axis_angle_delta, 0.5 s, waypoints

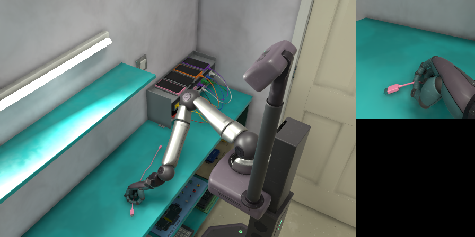R 429 343 800, -7 53 -85, 99 13 0, 0, tips 16 40 105, 20 49 107, 6 45 64, -10 42 57, -22 41 51. Base. Camera -342 1022 2165, 46 -61 -64, -79 -61 1

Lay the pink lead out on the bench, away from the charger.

position: 0.0 0.0 0.0; gripper: 1.3; thumb: 0.1 -1.3 0.1; index: -0.3 1.7 0.1; middle: 0.0 -0.1 1.0; ring: 0.0 -0.2 0.9; little: 0.1 -0.2 0.8
base: 0.0 0.0 0.0
